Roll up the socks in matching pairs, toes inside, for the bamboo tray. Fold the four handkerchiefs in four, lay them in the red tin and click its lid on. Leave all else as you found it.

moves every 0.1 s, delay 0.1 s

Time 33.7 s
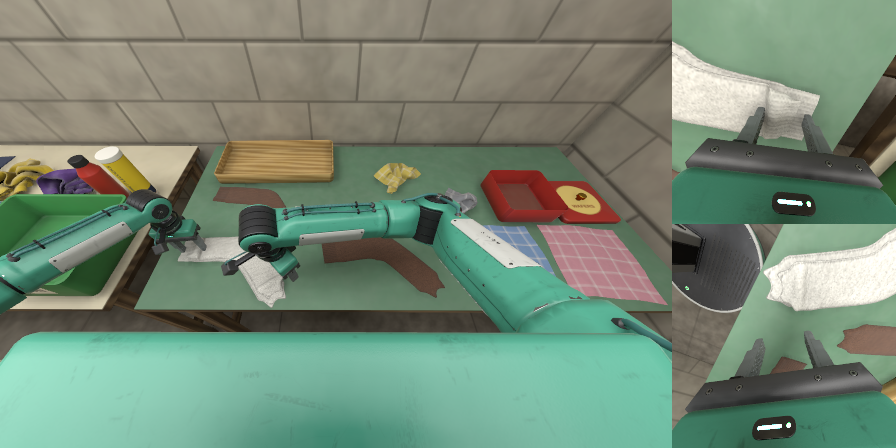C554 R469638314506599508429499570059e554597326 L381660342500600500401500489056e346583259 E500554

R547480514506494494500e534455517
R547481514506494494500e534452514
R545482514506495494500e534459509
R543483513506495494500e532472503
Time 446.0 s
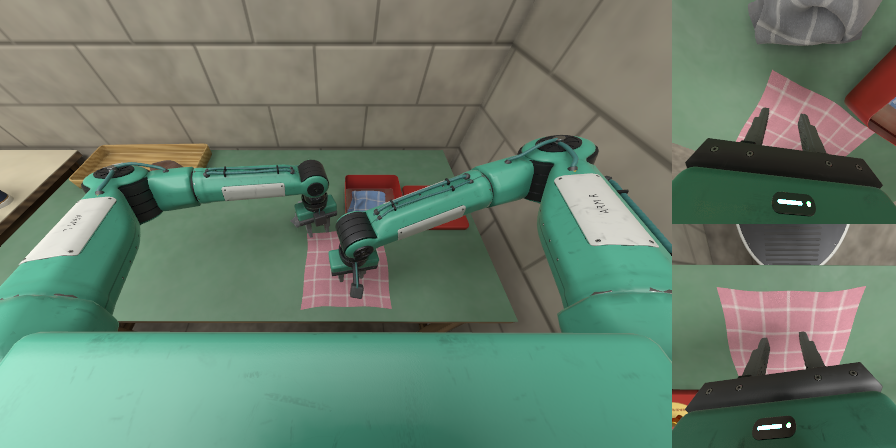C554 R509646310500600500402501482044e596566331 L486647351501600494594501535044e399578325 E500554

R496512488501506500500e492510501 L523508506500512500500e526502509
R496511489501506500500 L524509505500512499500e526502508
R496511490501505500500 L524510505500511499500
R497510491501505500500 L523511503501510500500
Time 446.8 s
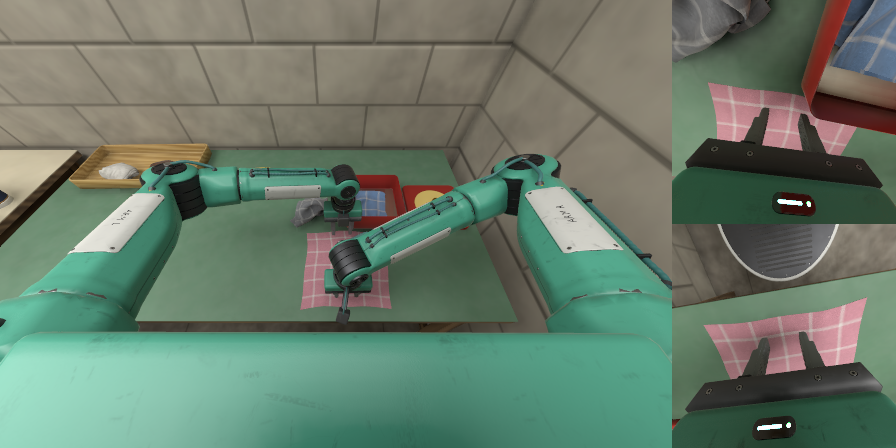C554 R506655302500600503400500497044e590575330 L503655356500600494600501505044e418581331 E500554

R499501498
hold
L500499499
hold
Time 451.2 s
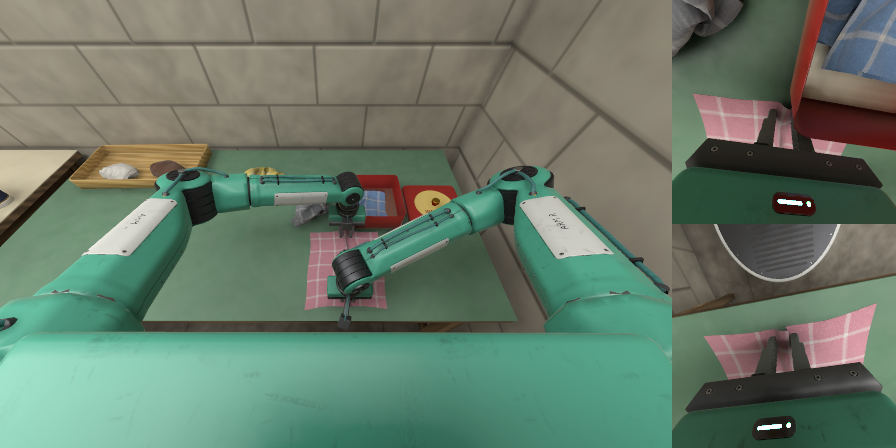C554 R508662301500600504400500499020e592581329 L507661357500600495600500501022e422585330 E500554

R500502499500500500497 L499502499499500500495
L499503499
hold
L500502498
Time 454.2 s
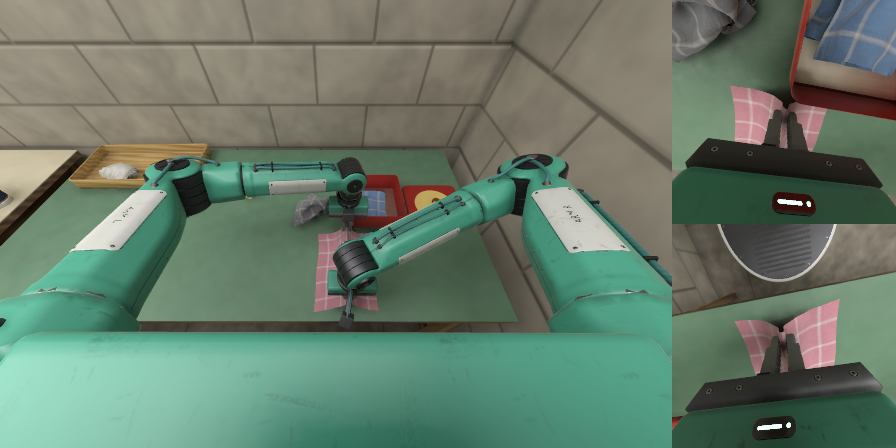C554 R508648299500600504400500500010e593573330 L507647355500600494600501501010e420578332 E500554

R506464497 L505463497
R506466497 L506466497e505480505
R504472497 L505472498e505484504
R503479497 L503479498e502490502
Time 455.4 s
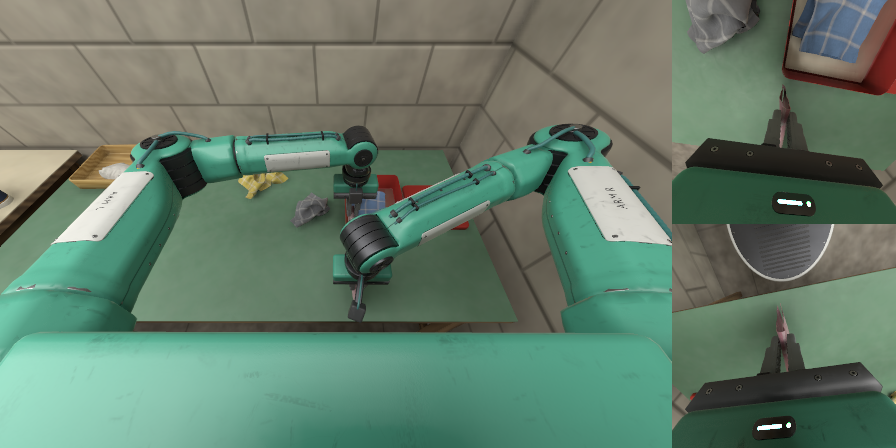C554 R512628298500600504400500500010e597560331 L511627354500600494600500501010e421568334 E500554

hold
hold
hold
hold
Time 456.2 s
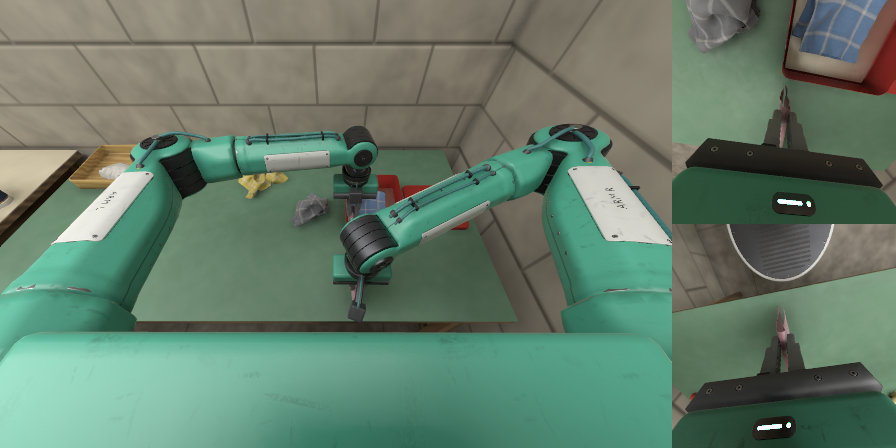C554 R512628298500600504400500500010e597560331 L511627354500600494600500501010e421568334 E500554

hold
hold
hold
hold
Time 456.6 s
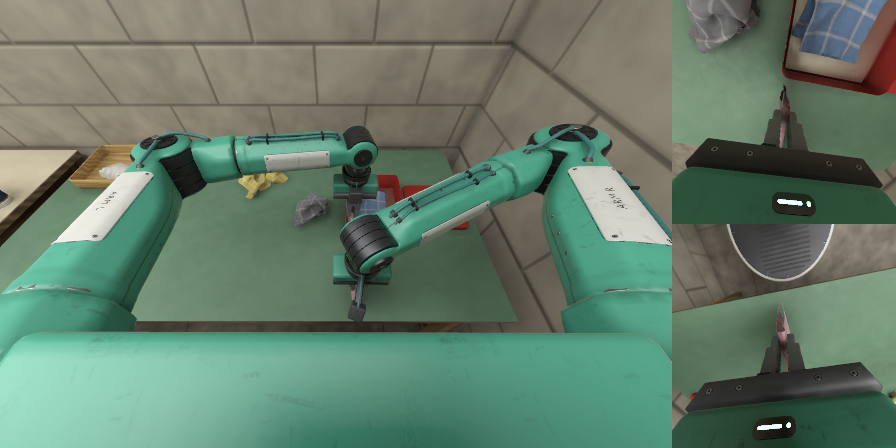C554 R512628298500600504400500500010e597560331 L511627354500600494600500501010e421568334 E500554

R498504499 L499504500
R497509499 L498509500501501499500
R496513498 L496513500
R494514498499499499500 L495513499
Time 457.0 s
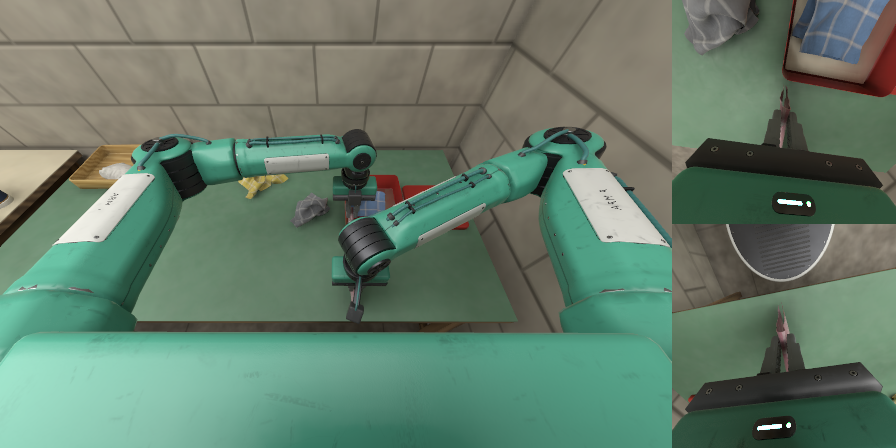C554 R511631298500600504400500500010e596562331 L510630355500600495600500500010e421569334 E500554

R492514499499499498500 L493513499500500499500
R489513499500500497500 L491512499500500497500
R487512499501500496500 L488511499500500495500
R484511499500500495500 L484511499500500494500
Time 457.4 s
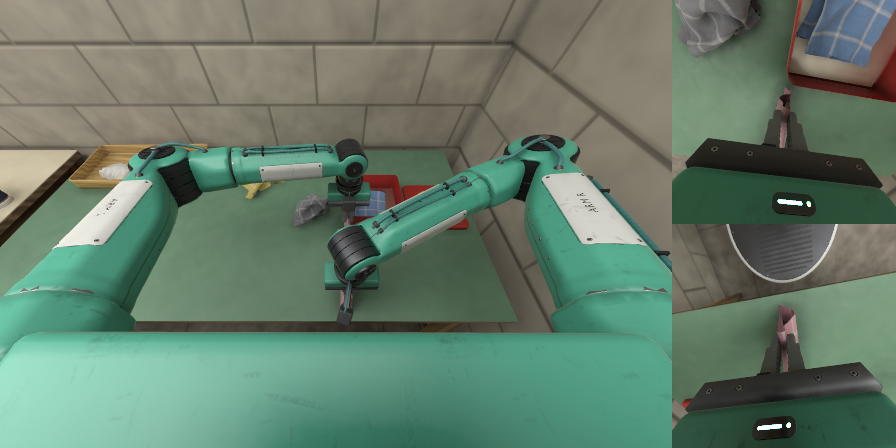C554 R508636298502600503400502499010e591566332 L508635355502600495600498500010e418572333 E500554

R482510499500500494500e467502507 L482511499500500493500
R482511498500500493500e464503506 L482511500500500493500
R483511499500500492500 L482510499500500493500
R483511499500500493500 L483510499500500493500
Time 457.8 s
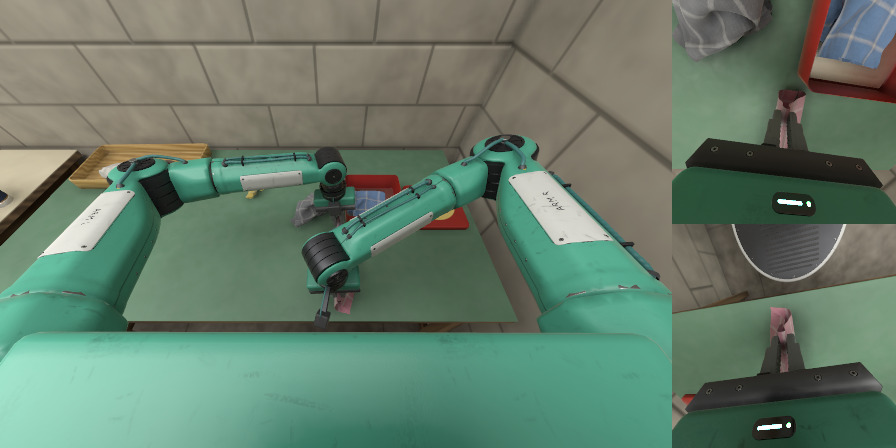C554 R500642298513599503401513499010e577568335 L500641355513599495599487500010e407577329 E500554

R484511499500500494500 L484511499500500493500
R485511499500500494500 L485512499500500494500
R485511499500500494500 L485512499500500494500
R485511499501500494500 L485511500501500494500
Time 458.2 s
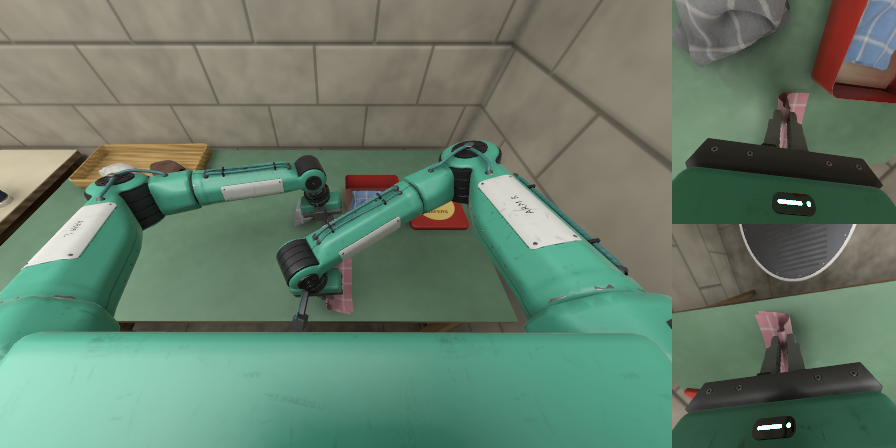C554 R494647298523597503403523499010e564571336 L493646354522597495598478500010e397581323 E500554

R485512499501500494500 L485511499500500494500
R485512499500500494500 L485511499500500494500e482505488
R486511499500500495500 L486511499500500494500
R488510499500500495500 L487510500500500494500
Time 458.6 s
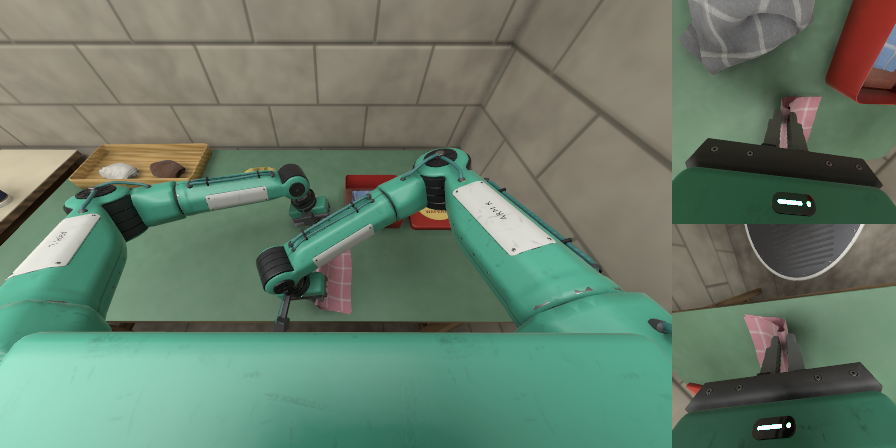C554 R487652298531595504405531499010e553575334 L487651354531595495595469500010e389584318 E500554

R489509499500500495500 L489509500500500495500
R490509499500500496500 L490509499500499496500
R491508499500500496500 L492508499500499496500
R493508499500500496500 L493507499501500496500
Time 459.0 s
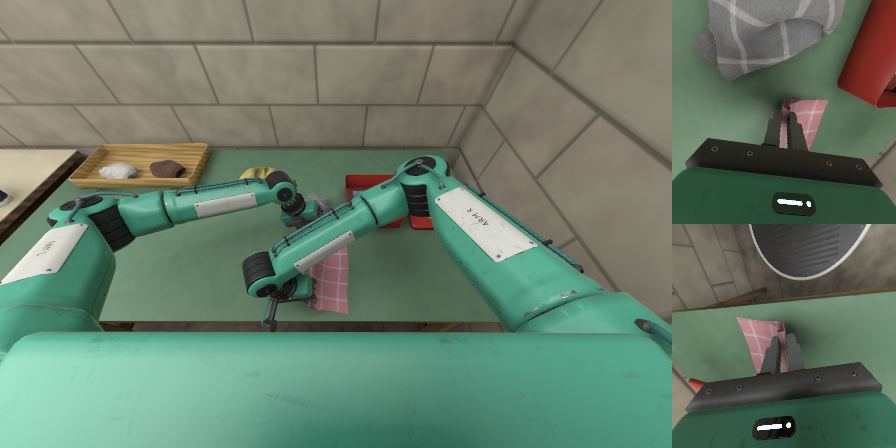C554 R482656298538592504408538499010e544578332 L482655355538593495593462501010e383587313 E500554

R493507499500500496500 L493507499501500496500
R494506499500500497500 L494506500500500496500
R495504499500500498500 L495505499500500497500
R497503499501500498508 L497503500500500498509
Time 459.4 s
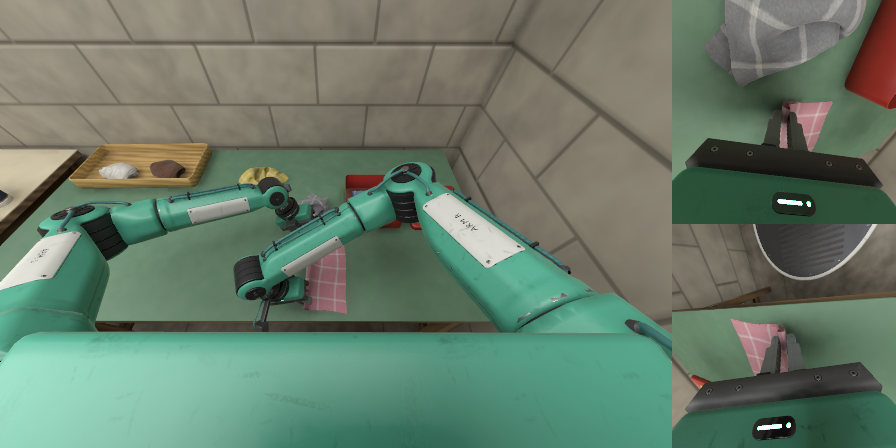C554 R479659298543590503410543499010e538580330 L479658355543590495590457501010e379589309 E500554

R499502499 L498501500
R500500499500500500510 L500500499500500500510
R500499499500500501506 L500499499500500500506
R499500499500500501500
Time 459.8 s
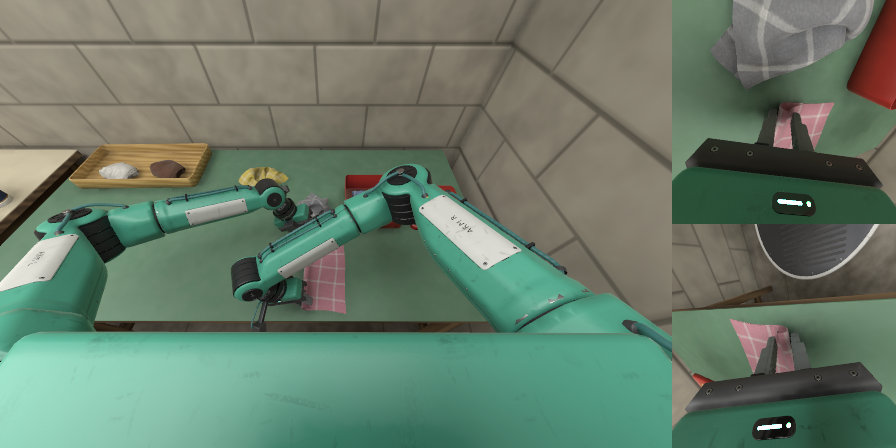C554 R478660298544590504410544499022e536581329 L478659355544590495590456500022e378590307 E500554

hold
R501499499500500500509 L501499499500500501509
R501499499
R500499499 L500499499
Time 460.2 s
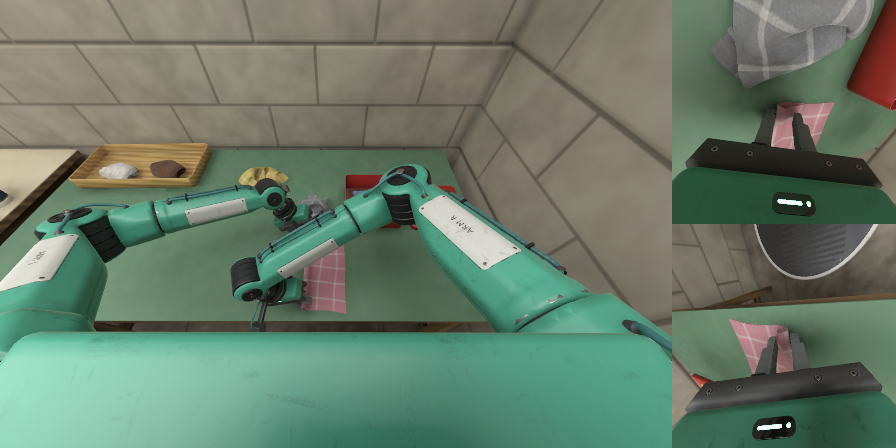C554 R478660298545589504411545499024e536581329 L478659355544590495590456500027e378590308 E500554

L499499499
R498500499500500501503 L499498499
R497497499500500502500 L498495499500500501500
R494493499500500503503 L495491499500500503504
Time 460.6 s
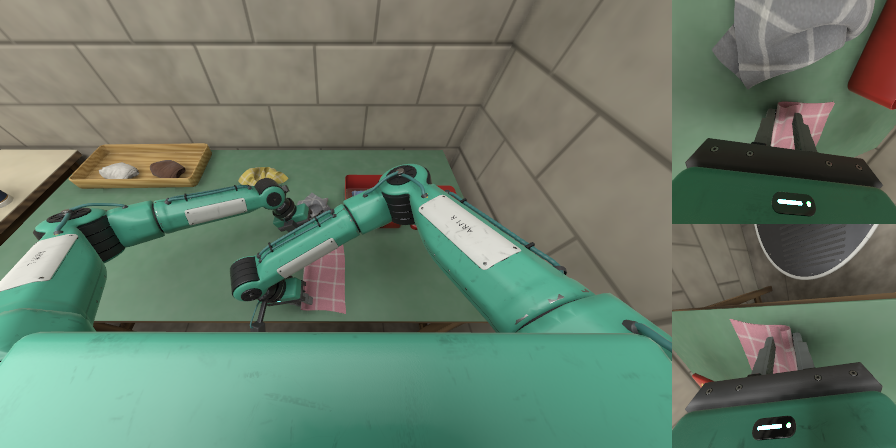C554 R478660298544590504410544499028e535581329 L477659355544590495590456501027e378589307 E500554

R492487500500500505500e502491503 L493487499501500505500
R491484499500500506500 L492484499501500506500
R493485499501500506500 L492485499500500505500
R494488499500500505500 L493487500500500505500
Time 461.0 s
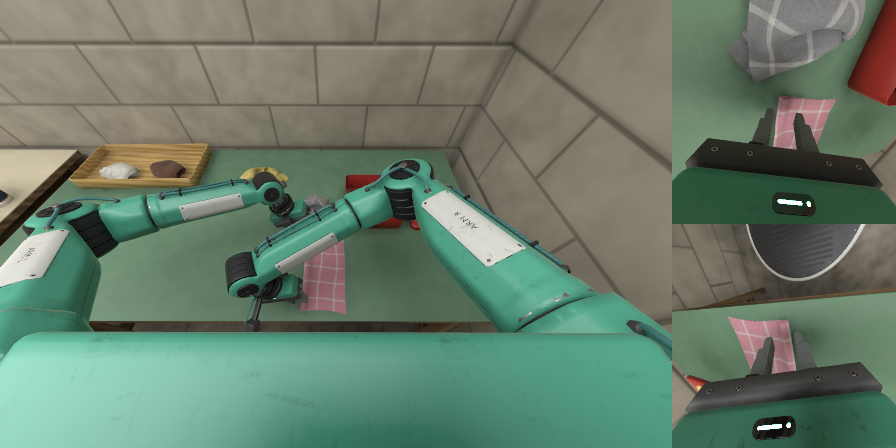C554 R474655298538593504407538499030e536578330 L474654355537593496593463500031e377586308 E500554

R497493500 L497493499
R500497499500500501503 L500497499
hold
hold
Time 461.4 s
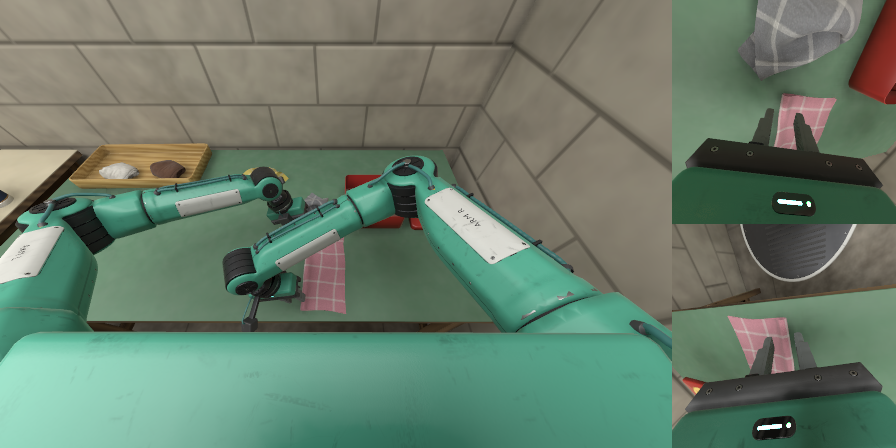C554 R473652298534594504406534499033e537577331 L472651355534594496594466500031e376584309 E500554

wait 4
L502499499
hold
hold
hold
R506498500500498501503 L501498498499497501505
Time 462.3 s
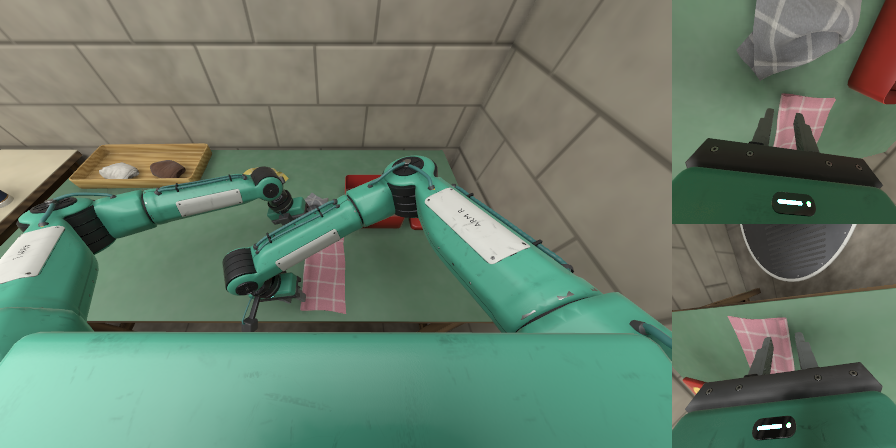C554 R473652298534594504406535499033e537577331 L473651355534594496594466500031e376584309 E500554

R510497501500495503505 L500496497498495502508
R514496503499492504500 L500495496498492503500
R517494503499490504503 L500494496498491504503
R519493503499489505500 L499494495497489505500
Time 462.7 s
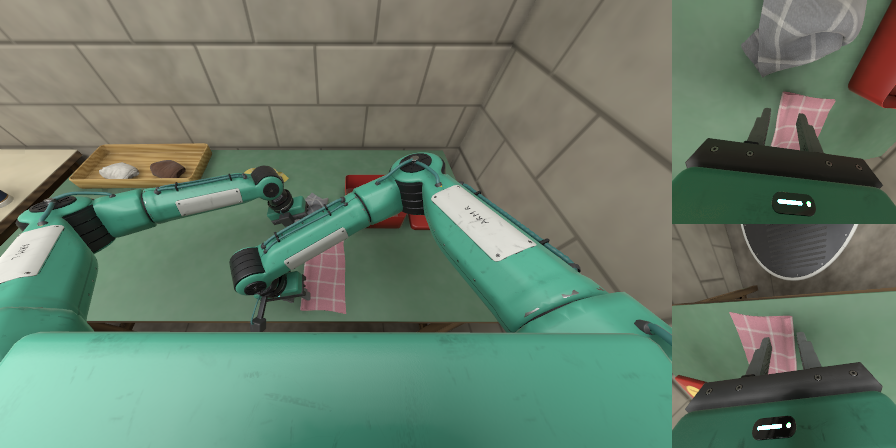C554 R476652298531595505405531492038e542576332 L472650354533594496594468508039e376583309 E500554

R521493503499488506503 L499493494497488506503
R523493504499486506500 L499493493497487506500
R524493504499485506503 L499492493497486506500
R524493504499485507500e537486504 L499492493496485506500e502493505
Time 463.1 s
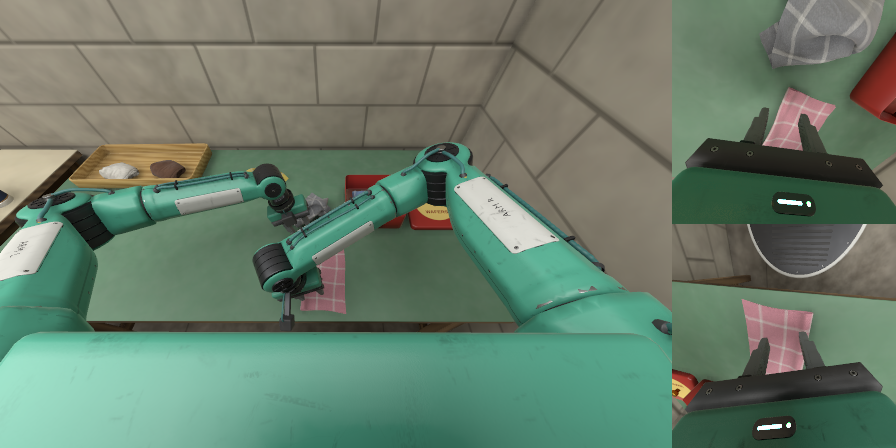C554 R485649300522597509406523475044e554572335 L472648352526597497594476525045e377581310 E500554

R524492505499485507503 L498492493496485506506
R523492505498485507500 L499492492496485507500
R522493505498484507503 L499493491496485507503
R521494505499484507500 L499494491496485507500
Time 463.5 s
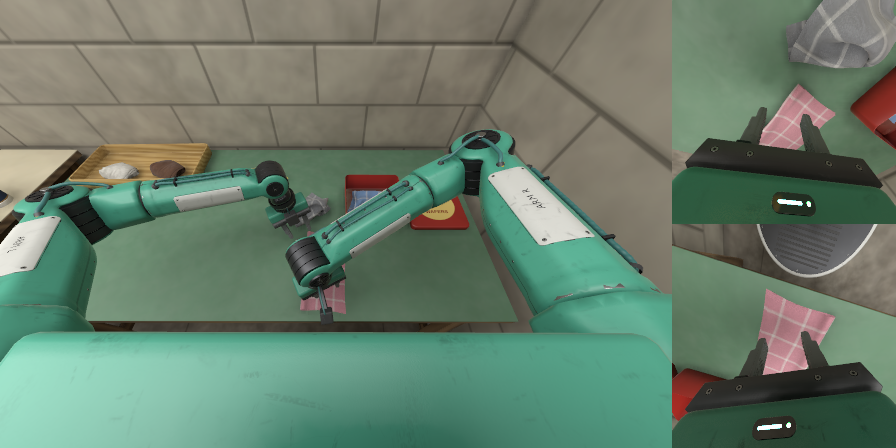C554 R494646303509599510412513454050e570566336 L471645349518598496587486547051e378579312 E500554

R518495505499485507503 L498495490496485506503
R515496506499485507500 L499496490497485506500
R514498506499485506503 L499497490497485506500
R512499507499485504500e525488494 L500498490497485503500
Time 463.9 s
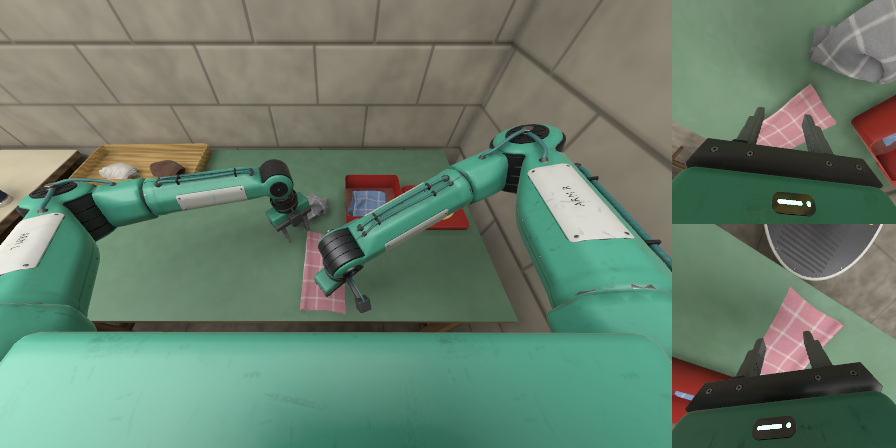C554 R502644306496600509425503434056e586562334 L470643345510599494575496566057e379578314 E500554

R510500509500484502503e517489495 L501500489498484500505
R509500511501483501500e515490495 L501501487499483499500
R510501513500482500503e516491495 L501501485500482499503
R510501515500481500500e514490495 L501501485500482499500
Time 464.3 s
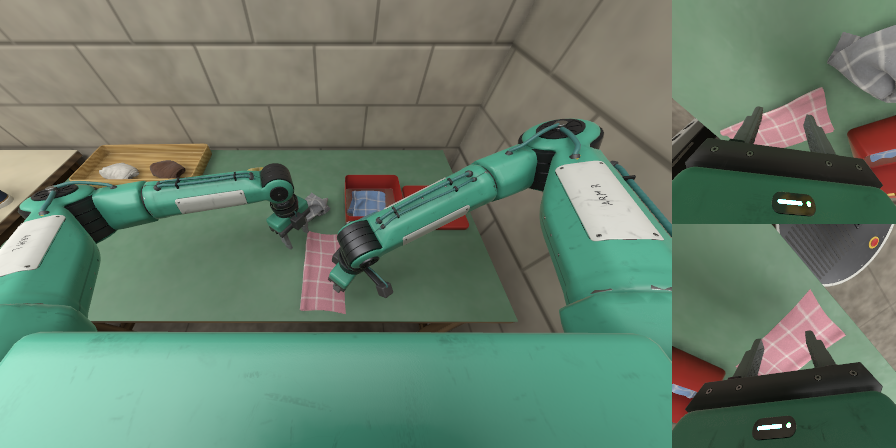C554 R506645310490599506442500418062e595559332 L470643341510599493558500582062e378580312 E500554

R509502515501481501503e512490496 L501502484499481498503
R508502516501482501500 L502502484499481498500e493506493
R508503516500482500500 L501504483499482499503
R507501516500483500500 L501500485500483499500
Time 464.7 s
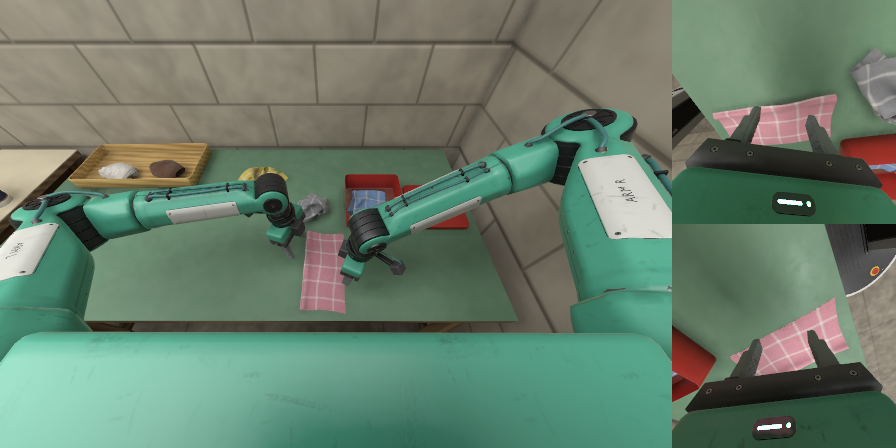C554 R510645317488599504466500406068e600553330 L470643335514599495533500594067e375581309 E500554

R507503514501484501505 L501503484499484499503
R506502513501486501500 L501502487499486499500
R505502511500488500503 L501502489500488499503
R503501509500490500500 L501501490500490499500
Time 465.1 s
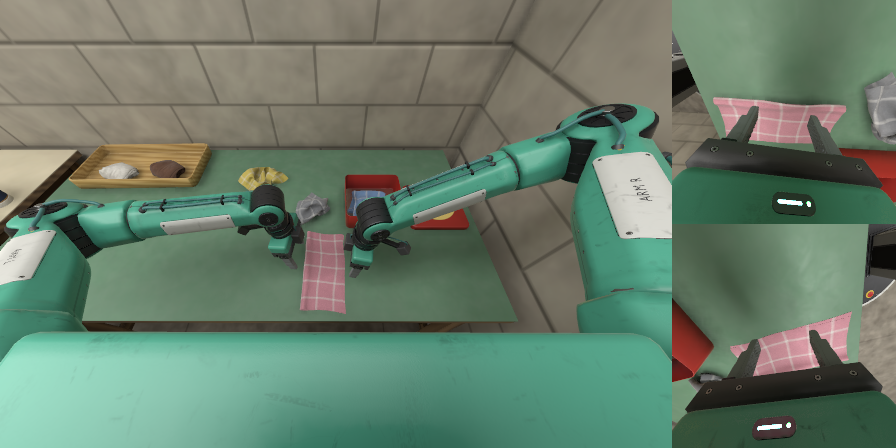C554 R512646323486599501489500401073e604551329 L471645329516599498510500599073e373584306 E500554

R503500506501493500500 L501500493500493499500
R502500502501496500500 L501499496
L501500498500499500500
hold
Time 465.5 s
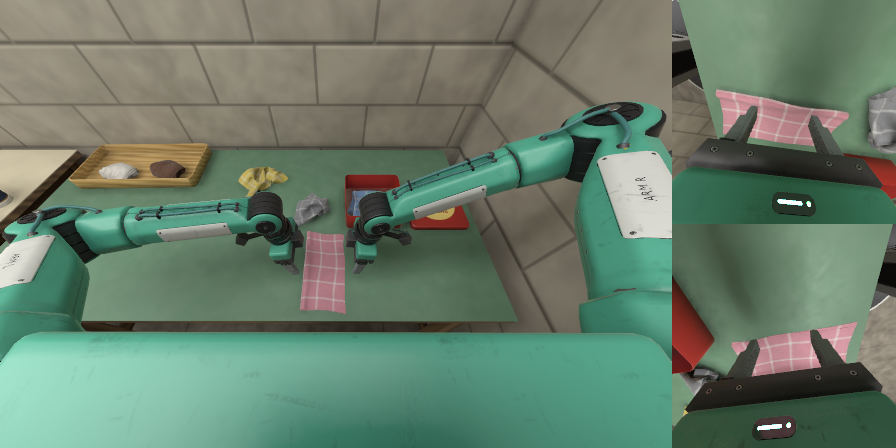C554 R514647326486599500501500400076e605550328 L471645326518598500499500600076e372585304 E500554

hold
L500499499
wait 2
L499499499
hold
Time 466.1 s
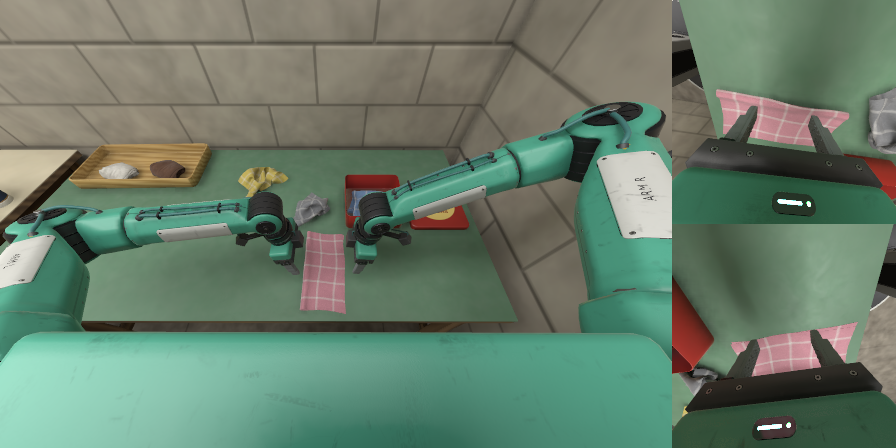C554 R513647326486599500501500400076e604550328 L471646326517598500499500600076e372586304 E500554

hold
hold
R496503498500501499500 L503503500500501500500
R490507497 L505507500500502499500
R485511496500501498500 L507511500500502499500
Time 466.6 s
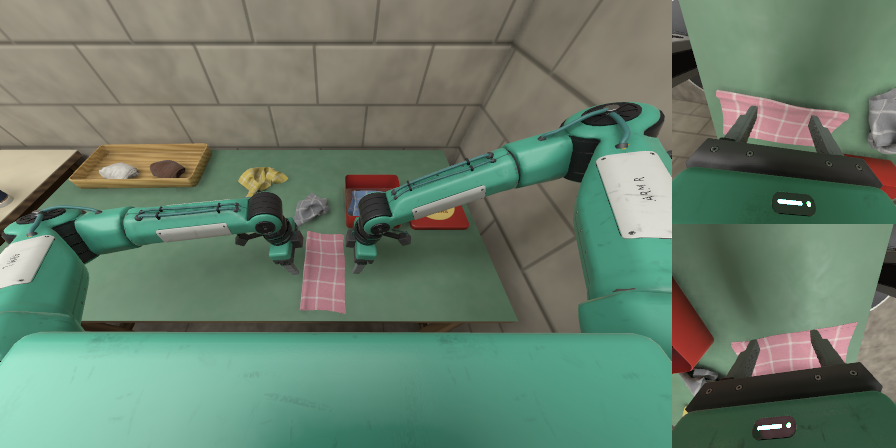C554 R513648326487599500500500400076e603551329 L471646326517598500500500600076e372586304 E500554

R484514495500502497500 L509513500500503499500
R485514495500502497500 L509513500
R487514495e478508507 L508513500501502499500
R489514497e482508505 L508513499
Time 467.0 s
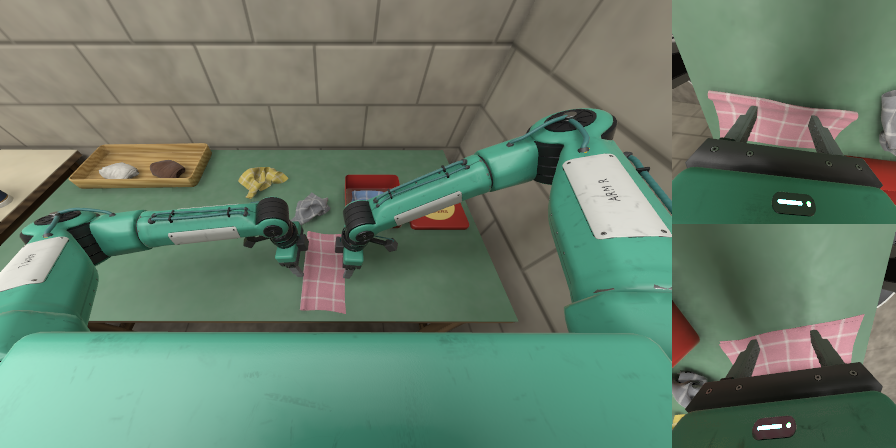C554 R507653324490600500498500400076e595555332 L474651327519598499503501600076e375589305 E500554

R492513498500500500500e488510503 L507512499500500500500
R495512498e494512501 L505510500
R497511498e494509501 L504508499
Re497505500 L503504500
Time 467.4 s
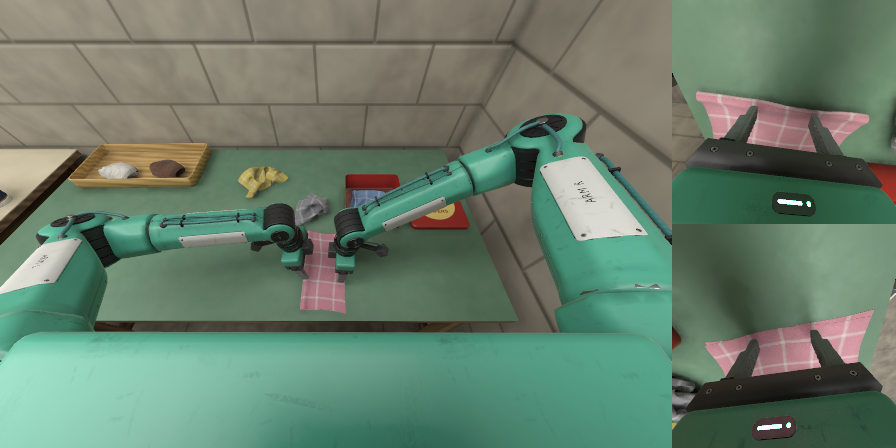C554 R503659324491600500498500400076e589559334 L477657327519598499504500600076e377592306 E500554

hold
hold
R501500499
hold
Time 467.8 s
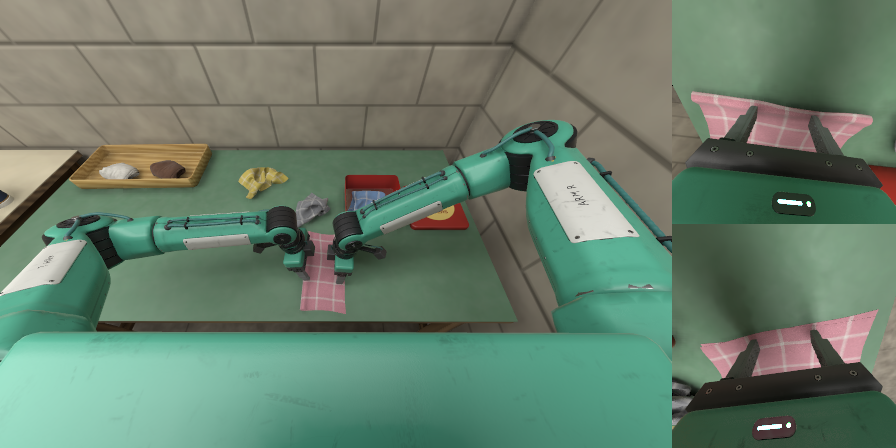C554 R502661323491600500498500400076e588561334 L477659327519598499504500600076e378593306 E500554

R500501499 L501501498
R500502499500501500500 L501504498
L501503498501501500500
hold
hold
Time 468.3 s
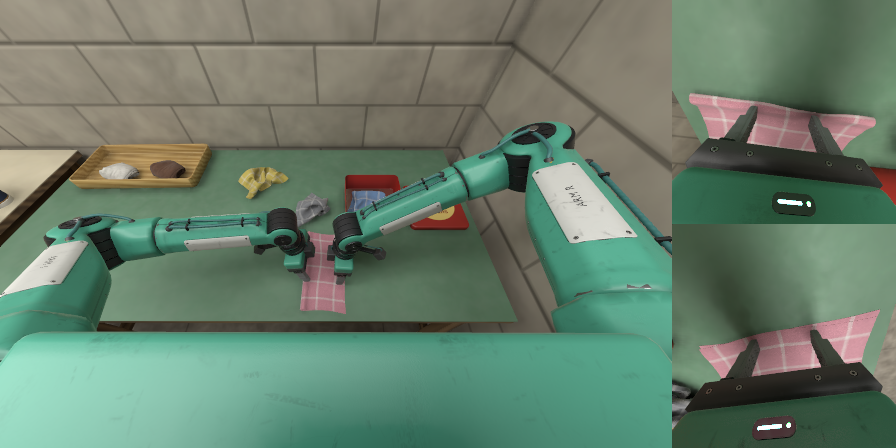C554 R502662323491600500497500400076e588561334 L478660327519598499505500600076e378594306 E500554

hold
R501500499 L500500499
R501501499 L501501499
R500502499 L501502499
R500502499 L501502499
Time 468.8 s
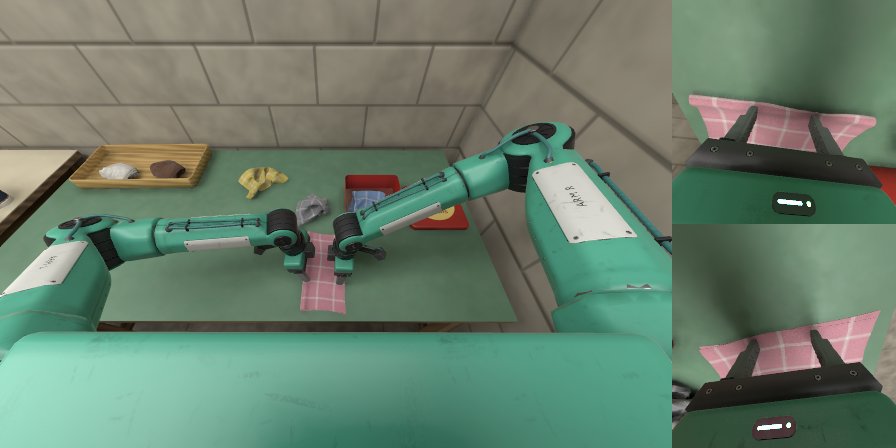C554 R502662323491600500497500400076e588562334 L478660327519598500505499600076e378594306 E500554

R500502499 L501503499
L501503499
R500502499500500500494 L501502500500500500494
L501503499
